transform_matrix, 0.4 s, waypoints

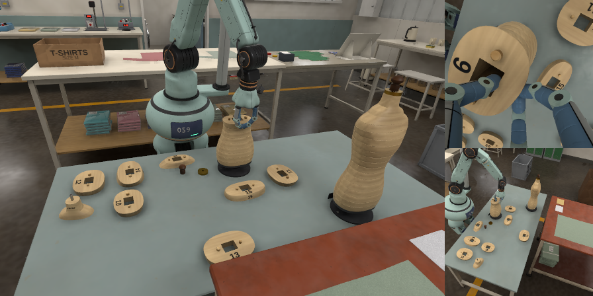R 326 157 221, -13 -1 -99, 99 3 -13, 16, tips 0 -33 146, 6 4 145, -6 4 144. Base. Camera 1165 -206 635, -82 28 -49, 31 95 3
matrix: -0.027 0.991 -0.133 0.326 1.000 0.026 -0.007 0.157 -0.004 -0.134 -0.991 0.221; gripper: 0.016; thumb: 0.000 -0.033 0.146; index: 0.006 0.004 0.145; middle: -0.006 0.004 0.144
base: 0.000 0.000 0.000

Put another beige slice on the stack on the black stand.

matrix: -0.027 0.991 -0.134 0.327 1.000 0.027 -0.007 0.157 -0.003 -0.134 -0.991 0.221; gripper: 0.019; thumb: 0.000 -0.038 0.145; index: 0.011 0.005 0.145; middle: -0.012 0.006 0.144
